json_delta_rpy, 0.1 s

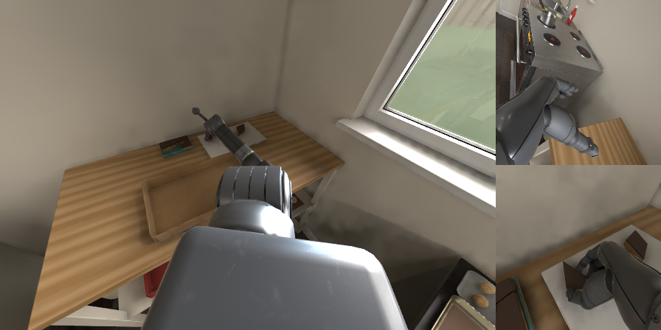R 308 -784 34, 53 -14 -84, -25 -97 0, 20, tips 15 22 124, 15 71 125, 7 43 72, -10 41 64, -21 39 58. L 440 32 302, 46 -81 -36, -84 -53 12, 96, tips 15 12 123, 21 -106 124, 4 -106 125, -13 -107 122, -28 -104 102. Base. Head -82 45. Camera 14 -83 558, 8 -70 -71, -99 -14 2

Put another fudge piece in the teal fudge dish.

{"right": {"grip": 0.04, "thumb": {"thumb_x": 0.1, "thumb_y": 1.0, "thumb_z": -0.3}, "index": {"index_x": -0.1, "index_y": -1.0, "index_z": -0.2}, "middle": {"middle_x": 0.0, "middle_y": 0.1, "middle_z": -1.8}, "ring": {"ring_x": 0.0, "ring_y": 0.0, "ring_z": -1.8}, "little": {"little_x": 0.3, "little_y": 0.0, "little_z": -1.5}}}
